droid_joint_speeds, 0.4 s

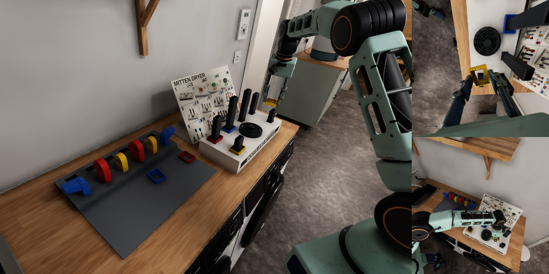R joints -8 41 -27 68 13 66 24, 658 -111 236, 13 -12 -98, 65 76 0, 45. Torso joints 424. Base. Camera -52 450 604, 76 -29 -58, -29 -95 9

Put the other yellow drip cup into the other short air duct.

[0.26, 0.54, -0.09, -0.74, 0.10, 0.17, 0.46, 0.70, 0.000, 0.000, 0.000, 0.000]
